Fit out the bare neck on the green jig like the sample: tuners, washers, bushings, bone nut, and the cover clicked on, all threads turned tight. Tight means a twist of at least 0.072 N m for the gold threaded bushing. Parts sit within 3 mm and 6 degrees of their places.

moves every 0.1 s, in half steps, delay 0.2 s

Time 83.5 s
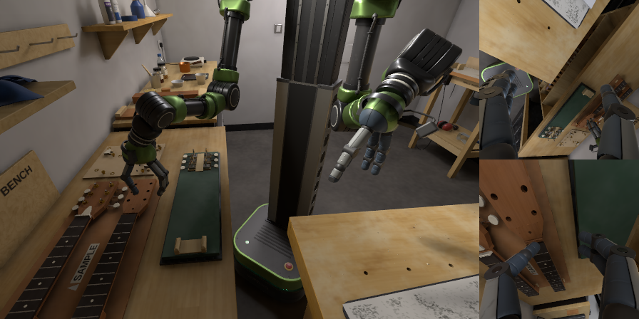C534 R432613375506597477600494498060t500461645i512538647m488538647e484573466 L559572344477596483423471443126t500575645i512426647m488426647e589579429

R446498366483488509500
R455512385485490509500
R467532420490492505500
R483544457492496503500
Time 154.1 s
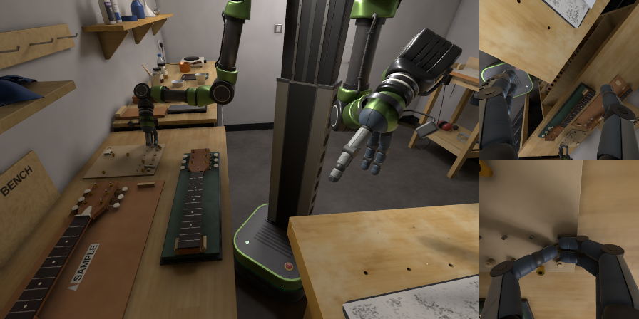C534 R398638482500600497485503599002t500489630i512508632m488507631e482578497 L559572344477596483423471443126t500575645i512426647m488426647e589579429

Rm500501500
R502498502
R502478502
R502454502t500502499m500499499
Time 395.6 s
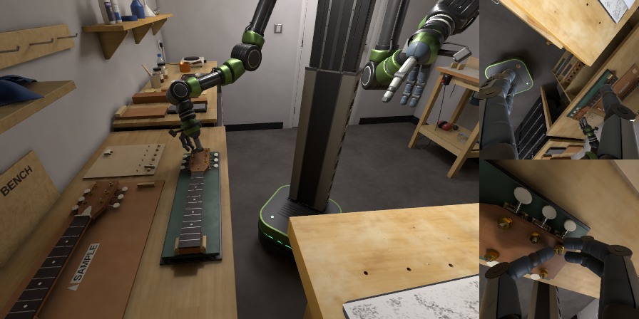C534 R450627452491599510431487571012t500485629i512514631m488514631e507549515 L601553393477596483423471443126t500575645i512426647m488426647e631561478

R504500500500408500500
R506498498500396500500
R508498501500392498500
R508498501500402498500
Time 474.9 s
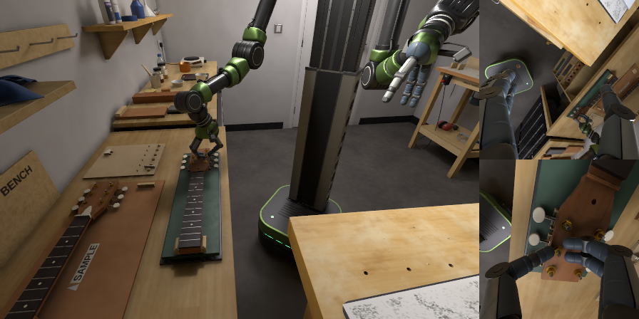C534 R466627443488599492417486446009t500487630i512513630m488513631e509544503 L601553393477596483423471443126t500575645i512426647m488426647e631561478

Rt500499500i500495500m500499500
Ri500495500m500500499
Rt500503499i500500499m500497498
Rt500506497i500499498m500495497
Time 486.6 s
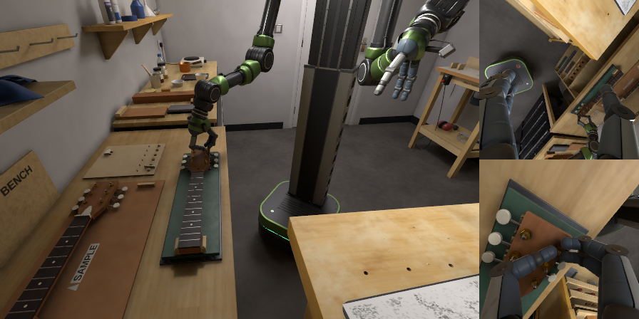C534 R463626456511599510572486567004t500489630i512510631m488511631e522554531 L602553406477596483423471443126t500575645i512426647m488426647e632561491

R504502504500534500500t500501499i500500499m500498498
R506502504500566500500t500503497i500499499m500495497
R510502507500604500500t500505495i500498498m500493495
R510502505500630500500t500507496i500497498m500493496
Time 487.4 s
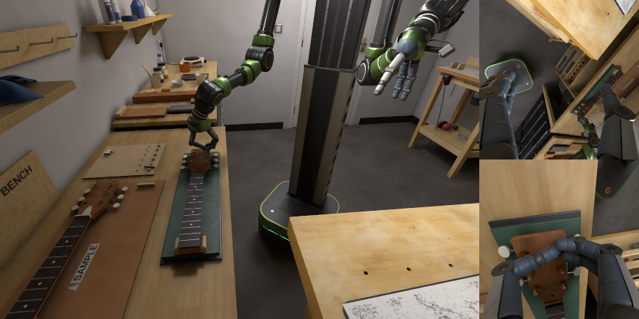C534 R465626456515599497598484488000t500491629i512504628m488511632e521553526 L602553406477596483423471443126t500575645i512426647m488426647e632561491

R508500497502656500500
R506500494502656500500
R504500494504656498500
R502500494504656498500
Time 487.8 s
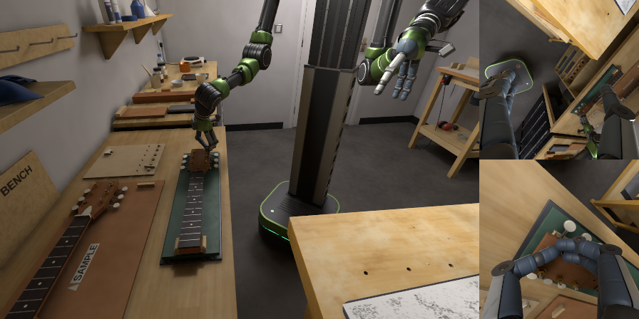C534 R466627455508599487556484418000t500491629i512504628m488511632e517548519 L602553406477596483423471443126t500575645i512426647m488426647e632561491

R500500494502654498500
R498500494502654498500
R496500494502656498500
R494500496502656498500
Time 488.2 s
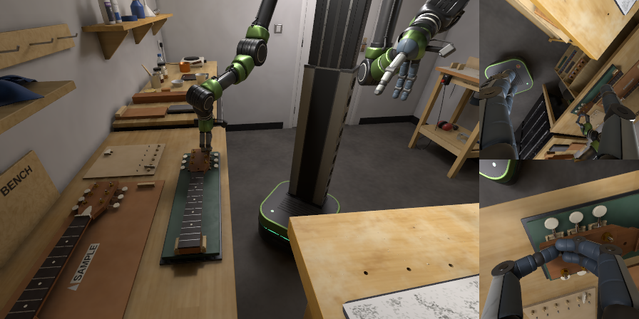C534 R466627454496599485476485404000t500491629i512504628m488511632e511543513 L602553406477596483423471443126t500575645i512426647m488426647e632561491

R494500496500656498500
R492500498500656498500
R492500499498656496500
R492500501498656496500
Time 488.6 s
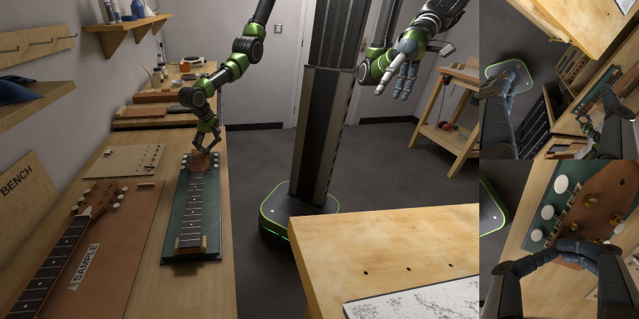C534 R465627453486599493413485454000t500491629i512504628m488511632e508542514 L602553406477596483423471443126t500575645i512426647m488426647e632561491

R492500505498656498500
R492500507498656498500
R494500508498656498500
R495500510498656498500
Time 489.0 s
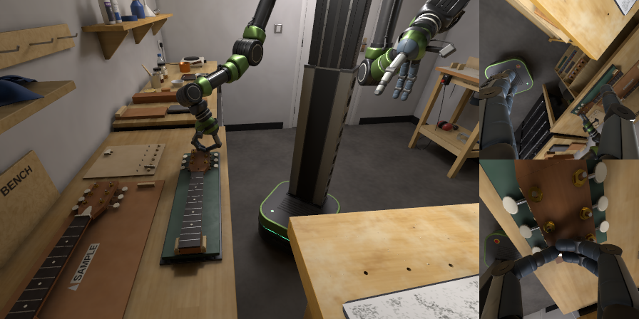C534 R463627453486599506407485534000t500491629i512504628m488511632e509546520 L602553406477596483423471443126t500575645i512426647m488426647e632561491

R495500510498656498500
R497500512498656500500
R499500512498654500500t500506497m500491494
R501500510498648502500
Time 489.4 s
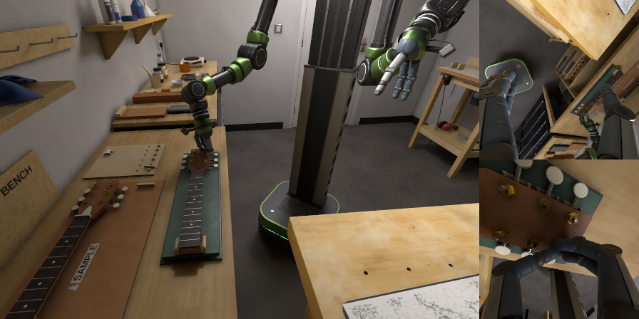C534 R463627454495599514464485592000t500491629i512504628m488511632e515551527 L602553406477596483423471443126t500575645i512426647m488426647e632561491

R503500508496628502500
R504500506496602502500t500504498m500493496
R504500506498564502500t500501499m500498499
R504500504498528502500t500499500i500501500m500501500
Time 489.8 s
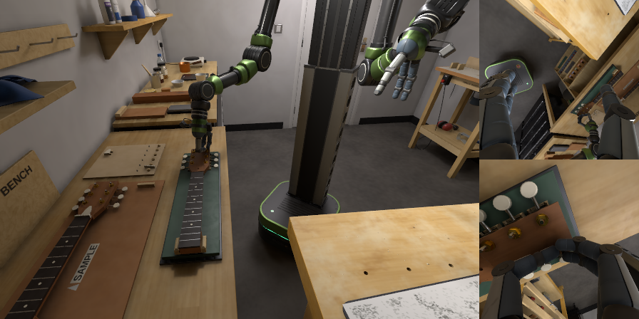C534 R463627455506599513535486593000t500491629i512504628m488511632e520554531 L602553406477596483423471443126t500575645i512426647m488426647e632561491

R502498502500482502500t500498500i500502500m500503500
R502498500500442500500t500497500i500504500m500504500
R500498498500400500500t500496500i500505500m500505500
R500498494500372500500t500496500m500503500
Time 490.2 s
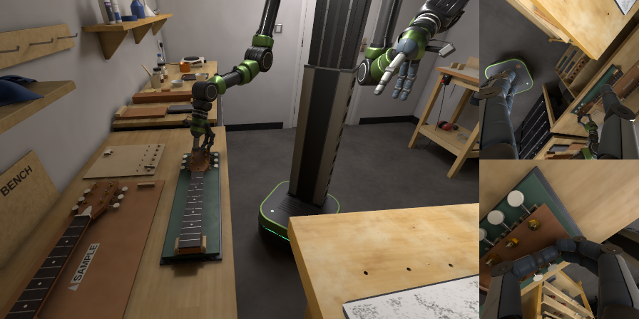C534 R463627456505599513536486592003t500489629i512506628m488513632e520554531 L602553406477596483423471443126t500575645i512426647m488426647e632561491

R501498492498354500500t500497500
R503496490498348500500t500498500
R505498490498346500500i500502501m500499500
R504496492498344498500i500503501
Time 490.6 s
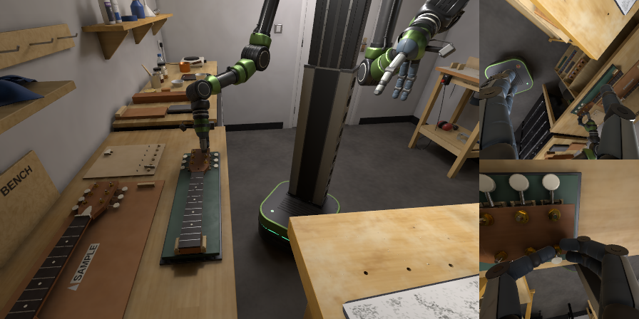C534 R463627455495599514466485593010t500485629i512509628m488516632e515552527 L602553406477596483423471443126t500575645i512426647m488426647e632561491

R506496494498344498500i500503501m500499499
R508496497498344498500i500503501m500499499
R510498499498344498500i500502501
R510498501500346498500
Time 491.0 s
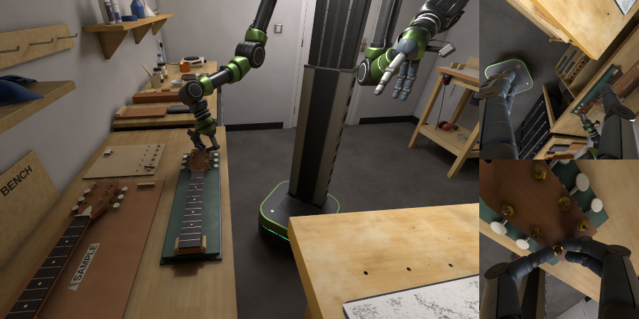C534 R463627454487599507412485545012t500485629i512512629m488515631e511548522 L602553406477596483423471443126t500575645i512426647m488426647e632561491

R512498503500346498500i500501501
R512496505500346498500t500500501
R510496507500344498500
R510498507502344500500m500499500
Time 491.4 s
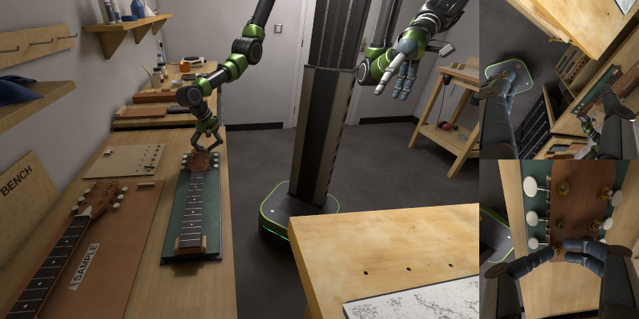C534 R464627453486599494408485464012t500485629i512514630m488515631e507543515 L602553406477596483423471443126t500575645i512426647m488426647e632561491

R507498508502344500500
R507498510502346500500
R503498512502346500500
R501498512502344500500
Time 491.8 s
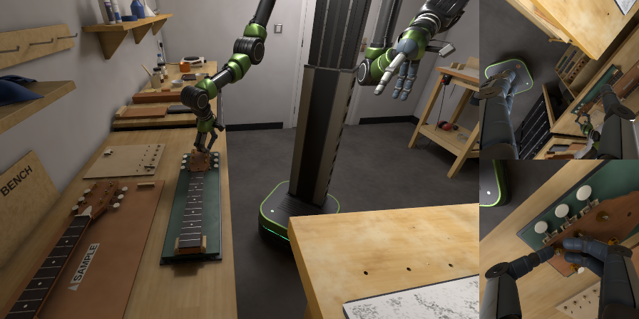C534 R465627454495599486466485407012t500485630i512514630m488514631e509542513 L602553406477596483423471443126t500575645i512426647m488426647e632561491

R499498512502344502500
R497498512500344502500
R497498510500344502500
R493498510500344502500
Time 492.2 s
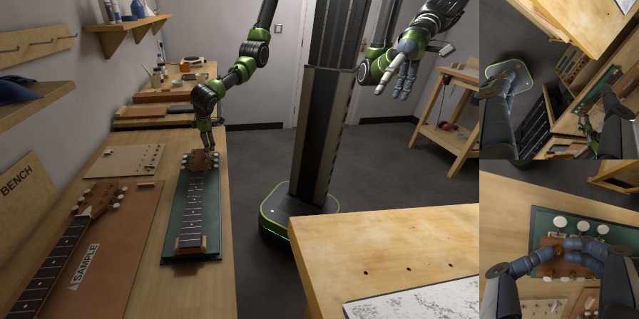C534 R466627455508599487547485413012t500485630i512514630m488514631e515546516 L602553406477596483423471443126t500575645i512426647m488426647e632561491

R494498508500344502500
R492498507500346502500
R492498503500348502500
R490498501498354504500
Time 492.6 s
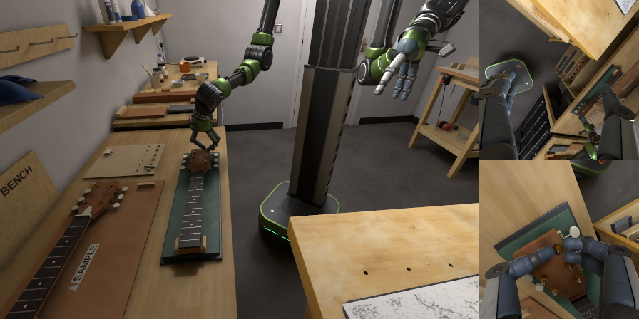C534 R465626456515599497596484479012t500485630i512514630m488514631e520552524 L602553406477596483423471443126t500575645i512426647m488426647e632561491

R492500499498376504500
R492500499498402504500t500505500i500496501m500496500
R496502500498438502500m500495500
Rt500506500i500495500m500495500
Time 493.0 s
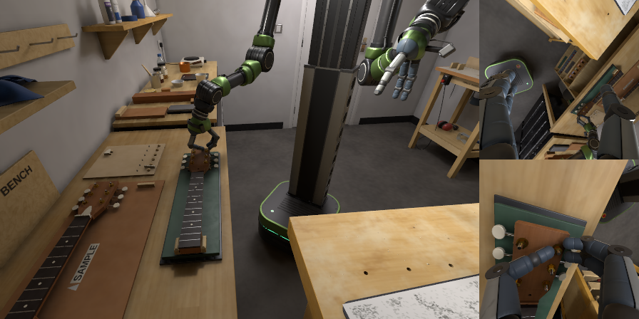C534 R464627456512599508581485556010t500486630i512513631m488513631e522554530 L602553406477596483423471443126t500575645i512426647m488426647e632561491

R500500502t500506500i500494500
R500500504500504500500t500500499i500494500m500499499
R502500506500534500500t500502498i500499499m500497498
R504500506500568500500t500504497i500499498m500495497
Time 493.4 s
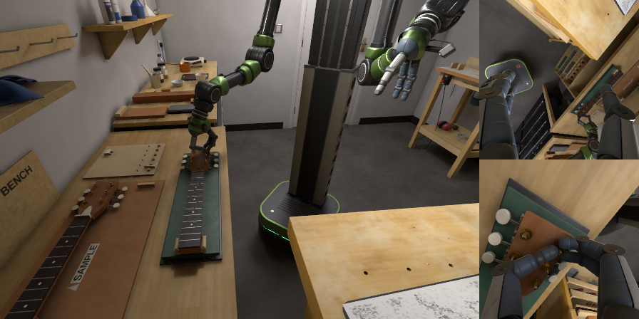C534 R463627456511599509573486567002t500490631i512507631m488512632e522554531 L602553406477596483423471443126t500575645i512426647m488426647e632561491

R506500506500604500500t500507496i500498498m500493497
R508500504500628500500t500508496i500498498
R510500503500644500500m500493496
R510500501502644502500i500499499
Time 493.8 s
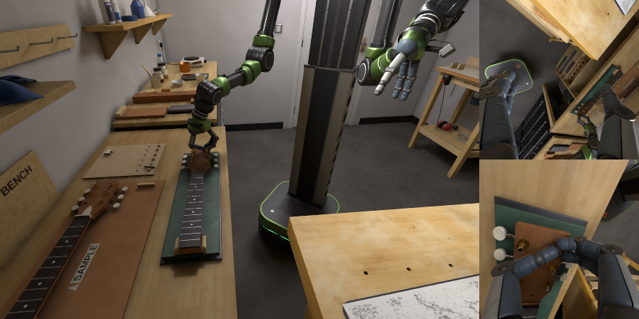C534 R464627456514599505592485536000t500491629i512505629m488511632e522554530 L602553406477596483423471443126t500575645i512426647m488426647e632561491

R506498500502608502500
R504498500502564502500
hold
hold
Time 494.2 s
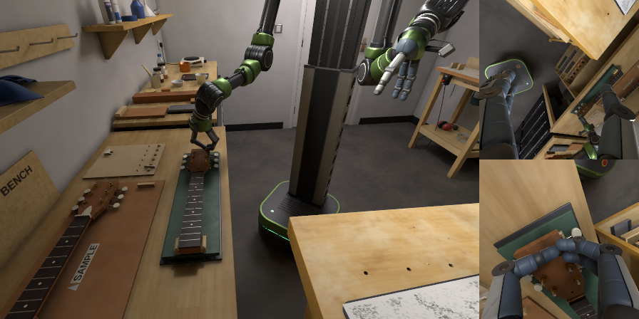C534 R465627456513599495593486465000t500492629i512504628m488512632e520552524 L602553406477596483423471443126t500575645i512426647m488426647e632561491

hold
hold
R504500500500546500500
R506500498500594500500
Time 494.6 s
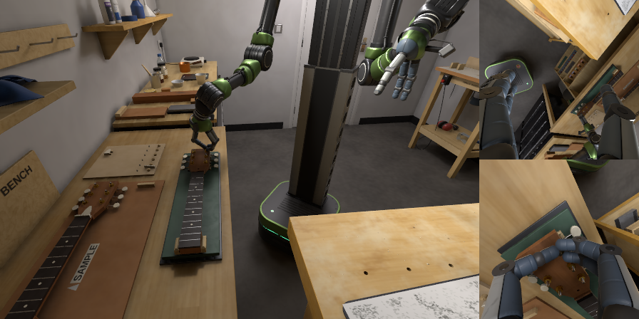C534 R465627456513599494591486461000t500492629i512504628m488512632e520551524 L602553406477596483423471443126t500575645i512426647m488426647e632561491

R508500497500632500500
R506500494500648500500
R504498494502654500500
R502498492502656498500
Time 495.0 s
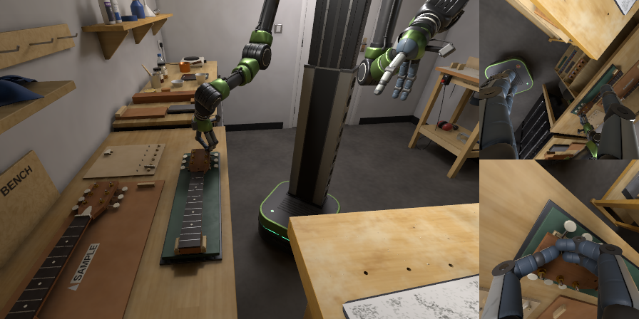C534 R466627455508599487556485418000t500492629i512504628m488511632e517548519 L602553406477596483423471443126t500575645i512426647m488426647e632561491

R501498492502656498500
R499500492502654498500
R496500494502654498500
R494498494500654498500
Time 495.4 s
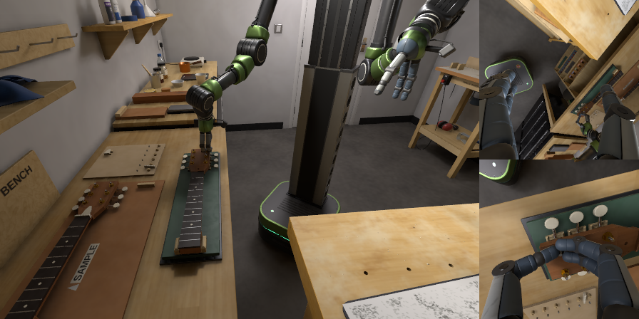C534 R466627454496599486476485404000t500492629i512504628m488512632e511543513 L602553406477596483423471443126t500575645i512426647m488426647e632561491

R494498496500656498500t500505497m500491495
R492498498500656498500
R492500499500656498500
R492500501498656498500
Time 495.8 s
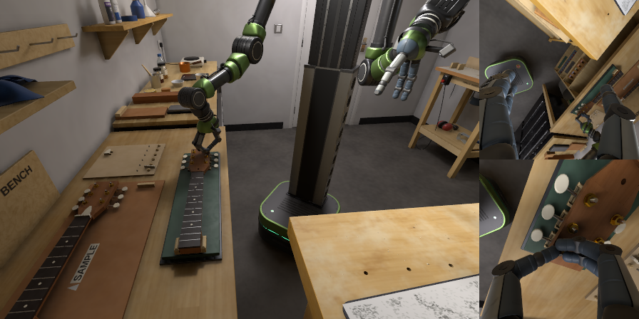C534 R465627453487599492418485445000t500491629i512504628m488511632e508542513 L602553406477596483423471443126t500575645i512426647m488426647e632561491

R492500503498656498500
R492498505498656498500
R494500508498658498500
R496500508498658498500
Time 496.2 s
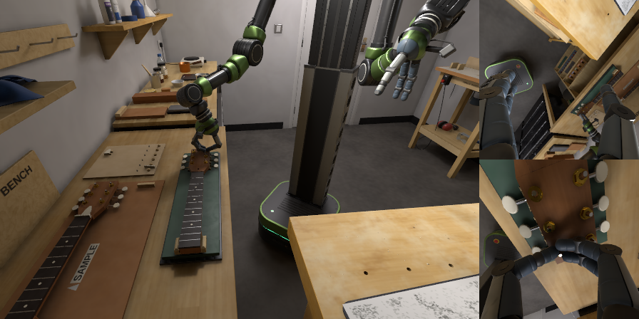C534 R464627453485599504404485524000t500491629i512504628m488511632e508545518 L602553406477596483423471443126t500575645i512426647m488426647e632561491

R495500510498656500500
R497500512498656500500
R499500512498654500500
R501500512496648502500
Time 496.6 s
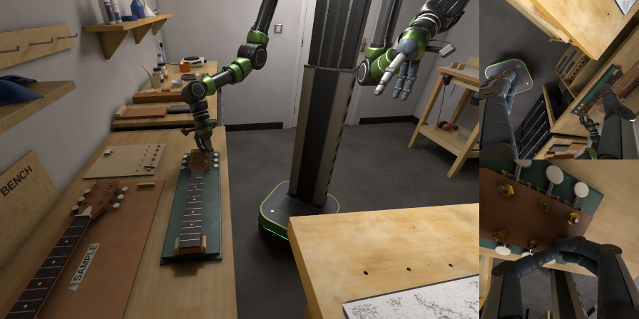C534 R463627454494599514455485588000t500491629i512504628m488511632e513550525 L602553406477596483423471443126t500575645i512426647m488426647e632561491

R503500508496626502500
R504500506496600502500t500504498m500493496
R504500504498564502500t500501500m500498499
R502500504500528502500t500499500i500501500m500501500
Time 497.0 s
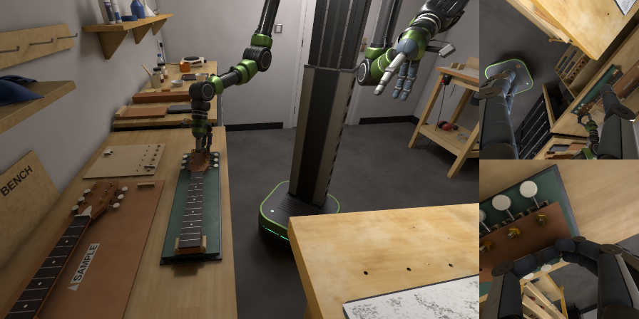C534 R463627455505599514529485595000t500491629i512504628m488511632e519553530 L602553406477596483423471443126t500575645i512426647m488426647e632561491

R502496502500482502500t500498500i500502500m500503500
R500496500500442500500t500496500i500504500m500504500
R500494498500402500500t500495500i500505500m500505500
R498496494500372500500m500503500
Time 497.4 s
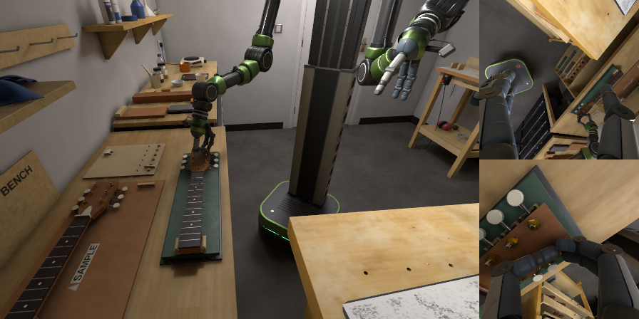C534 R463627456505599513536486592003t500489629i512506628m488513632e520554531 L602553406477596483423471443126t500575645i512426647m488426647e632561491

R501496492498356500500i500505501m500500499
R501496492498348500500i500504502
R504498492496344498500i500504502
R504498492498344498500
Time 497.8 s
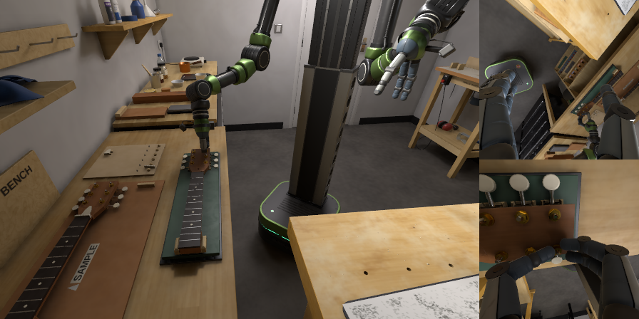C534 R463627455497599515476485596011t500485629i512510629m488515631e517552529 L602553406477596483423471443126t500575645i512426647m488426647e632561491

R506498494498344498500
R508496497498344498500
R510496499498344498500
R512496499500344498500
